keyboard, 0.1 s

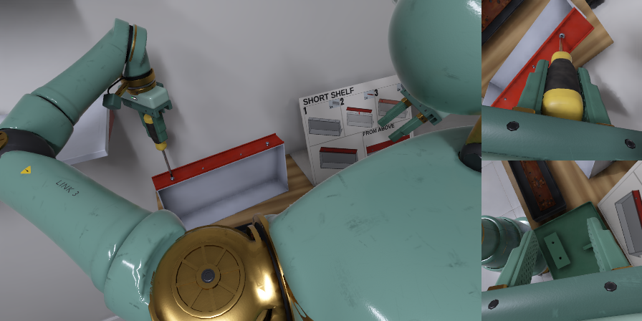R 342 428 580, -67 75 -3, -5 -1 100, 54. L -226 378 545, 1 100 0, -82 0 58, 29. Base. Camera 1568, -5 66 75, 100 7 0

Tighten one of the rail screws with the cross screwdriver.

L> f3 e1 x29
